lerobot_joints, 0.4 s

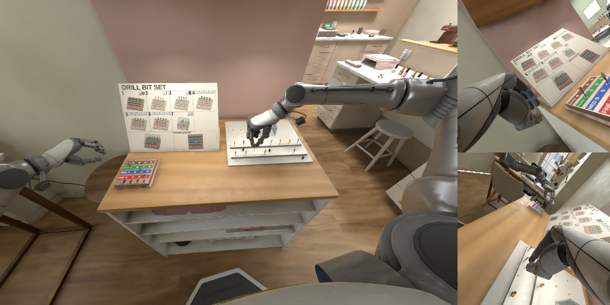R joints 74 80 -76 116 119 -45 -40, 568 -242 92, 2 7 -100, 19 98 7, 0, tips 17 41 134, 18 58 136, 7 48 74, -11 45 66. L joints 13 56 -3 109 81 -40 -20, 669 381 77, 47 -33 -82, -67 47 -57, 15, tips 16 -35 134, 24 -66 136, 6 -66 135, -11 -67 131. Torso joints 636. Base. Head -14 45. Camera 133 -20 517, 68 -17 -71, -24 -97 0
{"right_j1.pos": 74.4, "right_j2.pos": 80.2, "right_j3.pos": -75.6, "right_j4.pos": 116.5, "right_j5.pos": 119.4, "right_j6.pos": -44.9, "right_j7.pos": -39.7, "right_grip.pos": 0, "right_thumb_x.pos": 16.9, "right_thumb_y.pos": 40.6, "right_thumb_z.pos": 134.4, "right_index_x.pos": 17.7, "right_index_y.pos": 58.1, "right_index_z.pos": 135.8, "right_middle_x.pos": 6.5, "right_middle_y.pos": 47.6, "right_middle_z.pos": 74.2, "right_ring_x.pos": -10.9, "right_ring_y.pos": 44.7, "right_ring_z.pos": 65.8, "left_j1.pos": 13.3, "left_j2.pos": 55.9, "left_j3.pos": -2.6, "left_j4.pos": 108.6, "left_j5.pos": 81.0, "left_j6.pos": -40.3, "left_j7.pos": -19.7, "left_grip.pos": 14, "left_thumb_x.pos": 16.0, "left_thumb_y.pos": -35.2, "left_thumb_z.pos": 134.1, "left_index_x.pos": 24.4, "left_index_y.pos": -65.8, "left_index_z.pos": 135.6, "left_middle_x.pos": 6.4, "left_middle_y.pos": -66.1, "left_middle_z.pos": 135.4, "left_ring_x.pos": -11.1, "left_ring_y.pos": -66.9, "left_ring_z.pos": 131.3, "t1.pos": 636.3, "forward.pos": 0.0, "left.pos": 0.0, "turn_left.pos": 0.0, "pan.pos": -14.0, "tilt.pos": 45.0}

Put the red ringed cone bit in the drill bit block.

{"right_j1.pos": 82.6, "right_j2.pos": 73.2, "right_j3.pos": -83.4, "right_j4.pos": 124.2, "right_j5.pos": 98.4, "right_j6.pos": -36.1, "right_j7.pos": -7.7, "right_grip.pos": 0, "right_thumb_x.pos": 16.9, "right_thumb_y.pos": 45.8, "right_thumb_z.pos": 133.1, "right_index_x.pos": 18.3, "right_index_y.pos": 52.5, "right_index_z.pos": 134.5, "right_middle_x.pos": 6.5, "right_middle_y.pos": 47.6, "right_middle_z.pos": 74.0, "right_ring_x.pos": -10.9, "right_ring_y.pos": 44.7, "right_ring_z.pos": 65.7, "left_j1.pos": 13.4, "left_j2.pos": 55.9, "left_j3.pos": -2.6, "left_j4.pos": 108.6, "left_j5.pos": 80.9, "left_j6.pos": -40.3, "left_j7.pos": -19.7, "left_grip.pos": 14, "left_thumb_x.pos": 15.5, "left_thumb_y.pos": -34.6, "left_thumb_z.pos": 134.9, "left_index_x.pos": 24.4, "left_index_y.pos": -66.0, "left_index_z.pos": 135.6, "left_middle_x.pos": 6.3, "left_middle_y.pos": -66.1, "left_middle_z.pos": 135.9, "left_ring_x.pos": -11.2, "left_ring_y.pos": -67.7, "left_ring_z.pos": 131.4, "t1.pos": 636.2, "forward.pos": 0.0, "left.pos": 0.0, "turn_left.pos": 0.0, "pan.pos": -13.9, "tilt.pos": 44.9}
